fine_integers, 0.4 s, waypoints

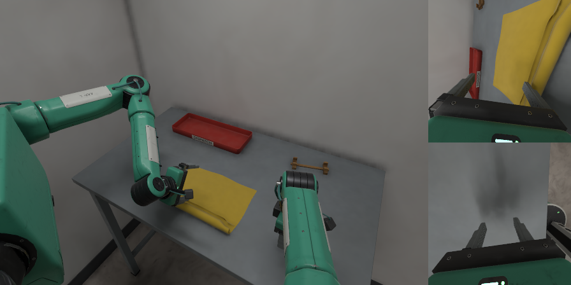R 655 -253 952, 0 1 -100, -91 -41 -1, 62. L 514 64 980, 73 33 -60, -54 -25 -80, 110. Base. Camera 279 -504 1627, 40 68 -62, 84 -54 -4
65492,-25279,95215,-26344,16939,40,6220,51387,6372,97995,-19210,12406,-6270,10975,0,0,0

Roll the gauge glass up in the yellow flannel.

65534,-25315,95256,-26344,16943,37,6220,50168,3248,98478,-16912,10864,-7563,10975,1,1,-2
